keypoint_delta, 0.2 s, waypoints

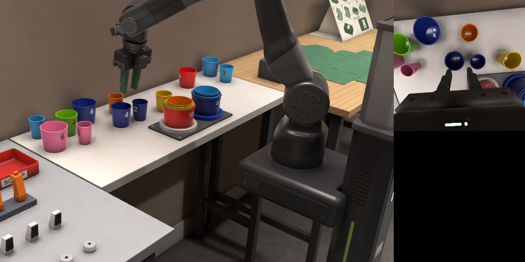R -168 552 1462, -12 99 10, 62 -1 78, 35. Base. Camera 1478, 3 42 91, 100 -6 0

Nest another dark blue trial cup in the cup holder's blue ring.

R448505500498500501498500501 B500500500
